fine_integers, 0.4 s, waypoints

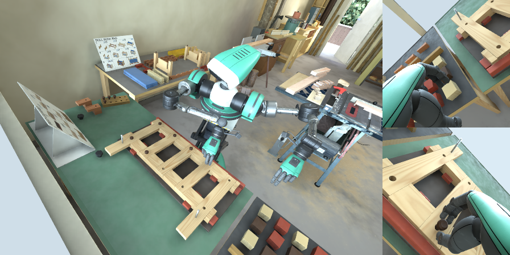R 484 129 75, 0 3 -100, 100 2 1, 22, tips 15 29 124, 24 67 125, 7 64 125, -10 42 56, -22 42 51. L 460 459 168, 1 1 -100, -96 28 -1, 67, tips 15 -6 124, 24 -88 125, 6 -88 125, -10 -40 66, -22 -39 60. Base. Camera 1159 236 849, -71 -27 -65, -47 87 16
48351,12924,7500,-21837,-22370,-344,2179,1475,2854,12411,2354,6667,12522,652,6399,12471,-1021,4244,5631,-2199,4170,5116,46049,45914,16780,-18683,25028,10,6679,1502,-592,12450,2362,-8772,12524,594,-8769,12517,-1005,-4028,6619,-2161,-3888,5956,0,0,0

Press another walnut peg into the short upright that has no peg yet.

50226,13080,9282,-21986,-22502,23,3005,1482,2448,12411,2347,6933,12521,643,6974,12559,-1013,4116,6266,-2089,3974,5856,46045,45903,16789,-18658,25047,0,6713,1500,-617,12450,2359,-8816,12521,591,-8785,12519,-1008,-4033,6619,-2138,-3884,5963,-2,-1,-1
